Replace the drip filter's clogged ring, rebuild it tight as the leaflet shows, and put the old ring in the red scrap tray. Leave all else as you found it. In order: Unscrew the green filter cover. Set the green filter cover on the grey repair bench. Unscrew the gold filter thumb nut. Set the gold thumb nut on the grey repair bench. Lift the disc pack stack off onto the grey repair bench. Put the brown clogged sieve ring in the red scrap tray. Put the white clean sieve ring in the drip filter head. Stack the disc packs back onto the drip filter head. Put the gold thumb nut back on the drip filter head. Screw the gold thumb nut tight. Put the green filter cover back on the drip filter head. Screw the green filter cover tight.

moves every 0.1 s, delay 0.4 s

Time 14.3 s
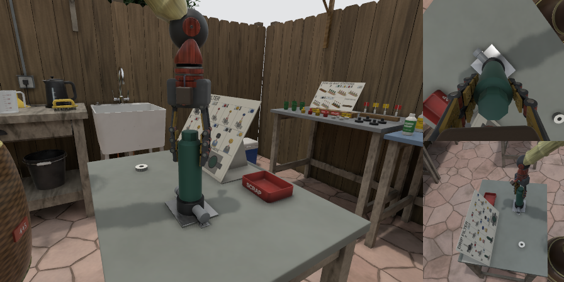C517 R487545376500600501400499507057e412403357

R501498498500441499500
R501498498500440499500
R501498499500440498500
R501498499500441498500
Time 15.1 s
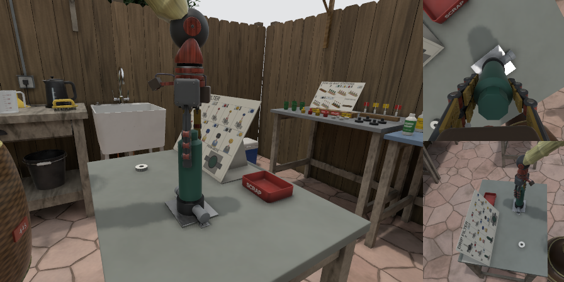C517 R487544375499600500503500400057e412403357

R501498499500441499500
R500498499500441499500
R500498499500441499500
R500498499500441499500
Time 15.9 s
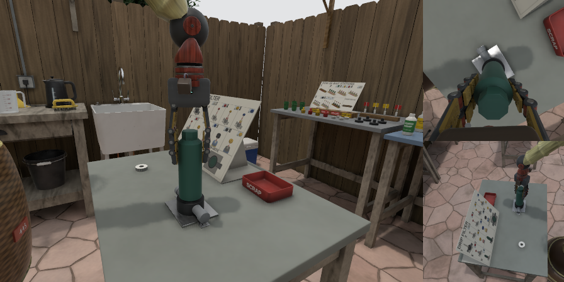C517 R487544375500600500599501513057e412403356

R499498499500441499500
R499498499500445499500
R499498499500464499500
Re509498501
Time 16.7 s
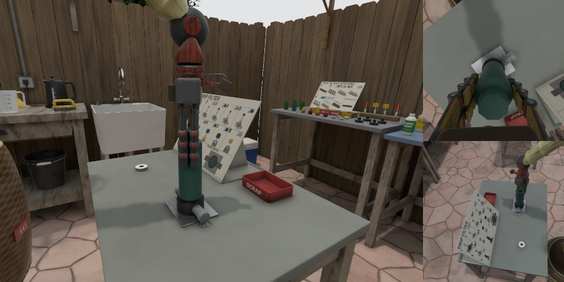C517 R488544376500600500498500600057e412403357

R499499498500501500511
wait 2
R499499498500504500500
R500498499501523500500
R500498500501544500500
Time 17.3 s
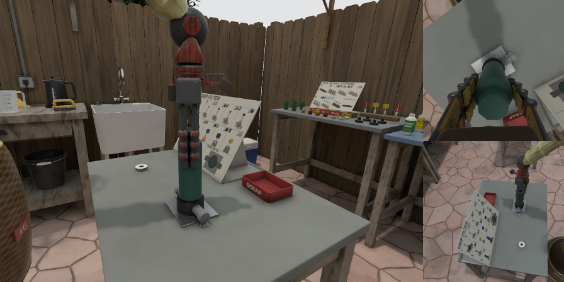C517 R488544376500600500497500600057e412402357

R500498499500557500500
R499498499500559500500
R499498499500559500500
R499499499500559500500
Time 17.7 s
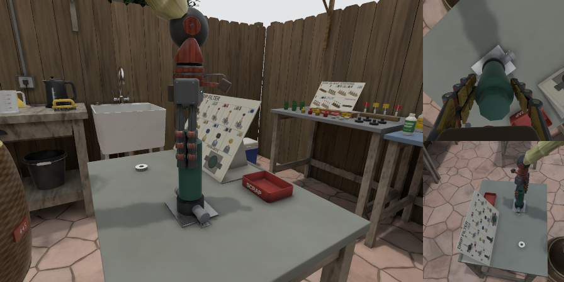C517 R488544375500600500518500598068e412402356

R499499499500559500500
R499499499501559500500
R499498499501559500500
R499498499500559501500
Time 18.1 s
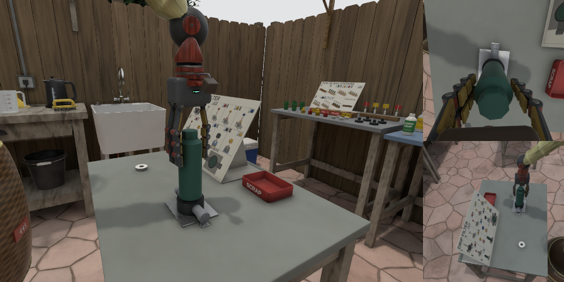C517 R488544375500600500584500554068e412402356

R499498499500559501500
R500499499500559500500
R499499499500559500500
R499499499501559500500
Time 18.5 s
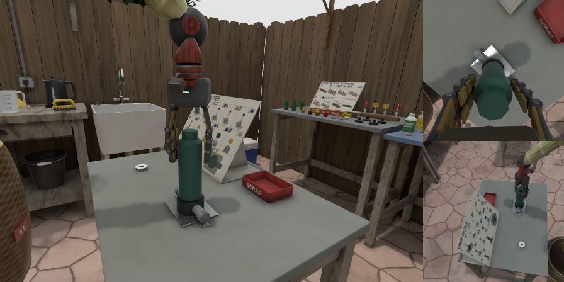C517 R488544375500600500596500473068e412402356

R499498499501559500500
R499498499500559500500
R499498499500559501500
R499499499501559500500
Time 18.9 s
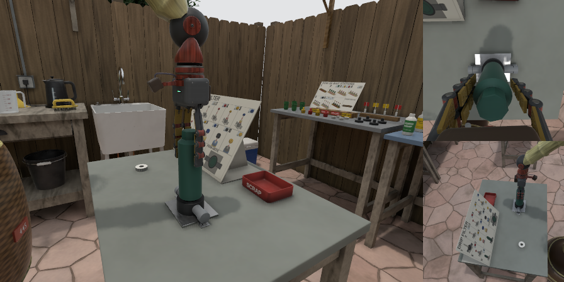C517 R488544375500600500545500411068e412402357

R499499499501560500500
R499498499500559500500
R499498499500559500500
R499499499500559500500
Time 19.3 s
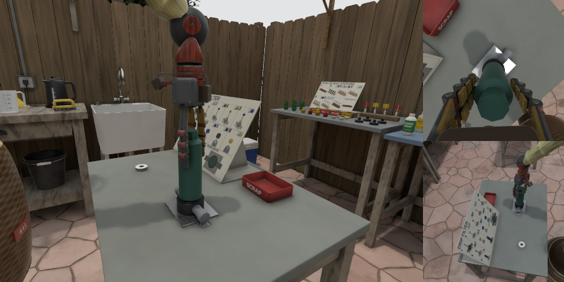C517 R488544375500600500464500407068e412402357

R499499499501559500500
R499498499501559500500
R499498499501559500500
R499498500500559500500
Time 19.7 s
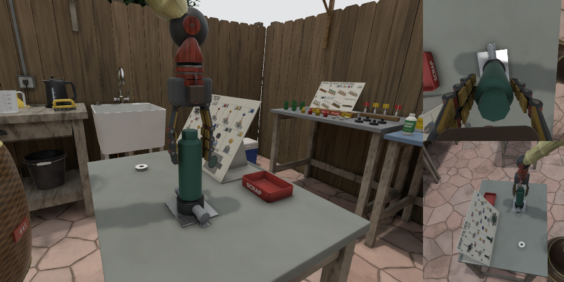C517 R488544375500600500407500464068e412402357

R500498500500559500500
R500498500500555500500
R499499499501536500500
R499499499501515500500
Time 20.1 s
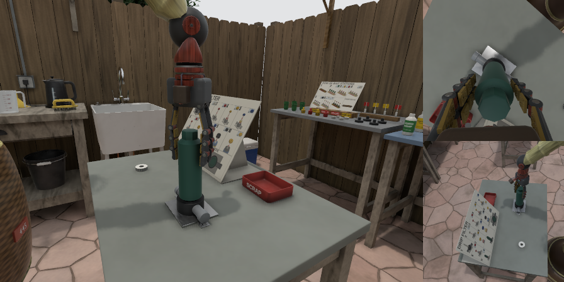C517 R487544375500600500411500545068e412403356

hold
hold
R499498499500499500460
R499498499500500500460
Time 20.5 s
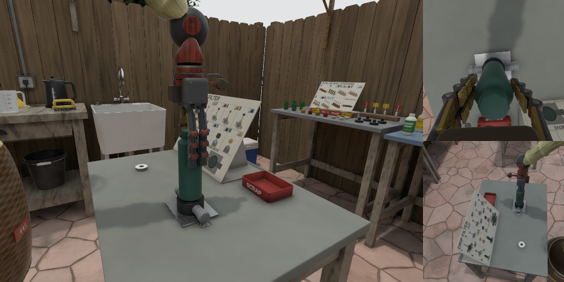C517 R488544376500600500455500589068e412403357

R499498499500500500460
R499499499500496500500
R499499499500476500500
R499499499500455500460
R499498498500443499490
R499498498500441499490
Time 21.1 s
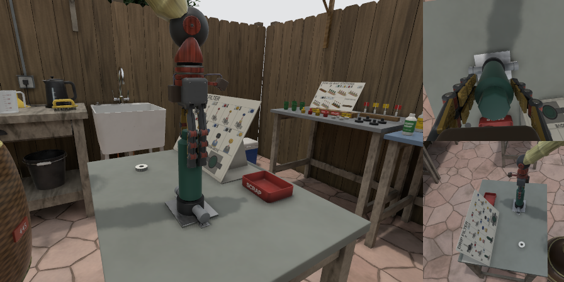C517 R488544375500600500455499590067e412403356

R500498498499441499490
R500498498499441499500
R500498498499441499500
R500498498500440499500
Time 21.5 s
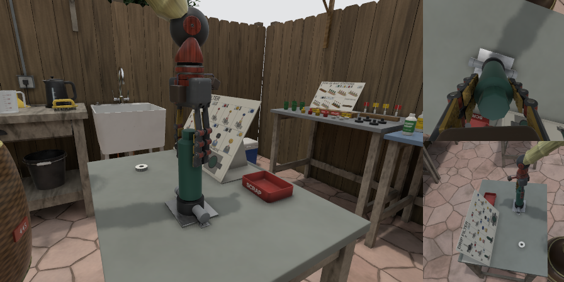C517 R488544376500600501417499556058e412403356

R500498498500440498500
R500498498500441498500
R501498498500441498500
R501498498500441498500
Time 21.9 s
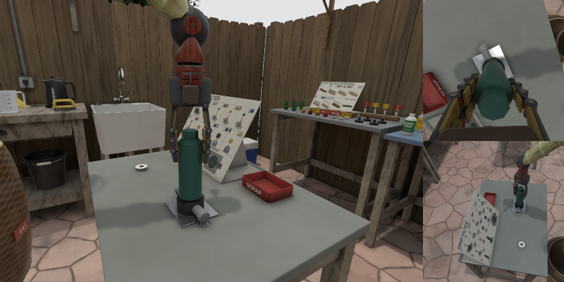C517 R487544376499600500403499476057e412403356

R501498498501440499500
R501498498501440499500
R501498498501441499500
R501498499501441499500
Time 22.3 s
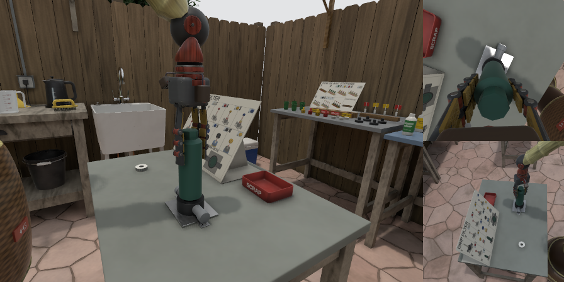C517 R487544376499600500453499412057e412403357

R501498499501441499500
R501498499501441499500
R501498499501441499500
R501498499501441500500
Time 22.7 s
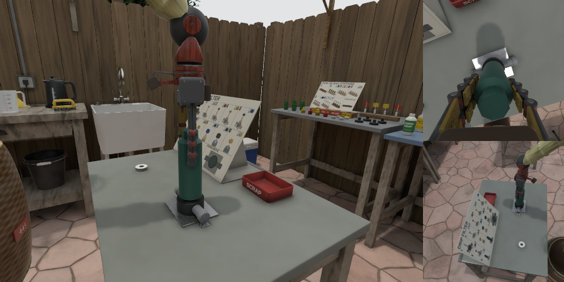C517 R487544375499600499534500406057e412403357

R501498499500441500500
R500498500500440500500
R500498500500440500500
R500498500500441500500
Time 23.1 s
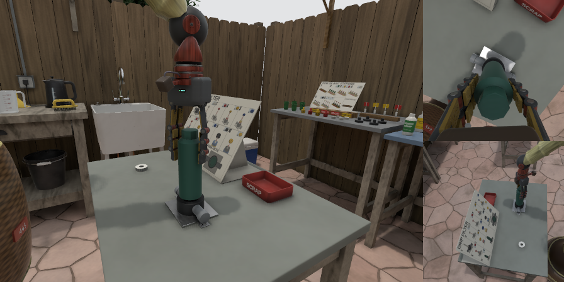C517 R487543375500600500592500462057e411403356

R500498499500441500500
R500498499500441500500
R499498499500441499500
R499498499500445499500
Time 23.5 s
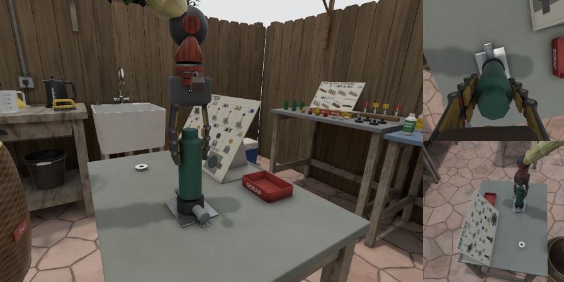C517 R487543375500600500590500543057e411403356

R499499499500464499500
R499499499500485499500
hold
hold
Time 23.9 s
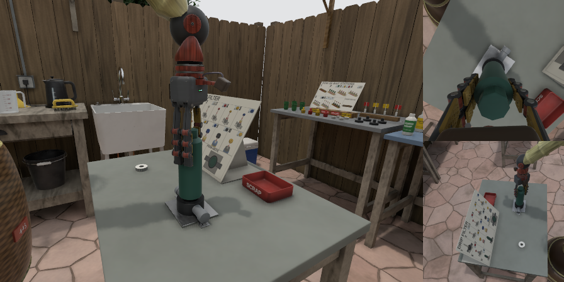C517 R488543375499600500529500596057e411403356

hold
hold
R499499499500500500510
hold
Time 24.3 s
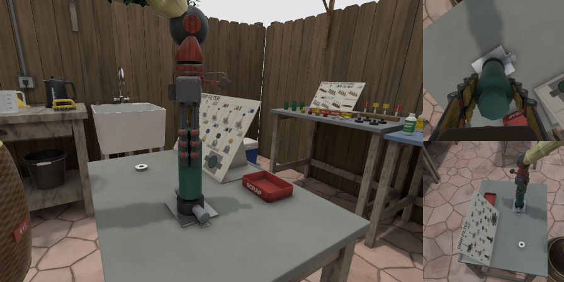C517 R488543376500600500497500600057e411403356

hold
R499499499500504500500
R499498499500521500500
R499498499500540500500
R500498499500550500500
R500499499500552500500
R500499499501553500500
R499499499501553500500
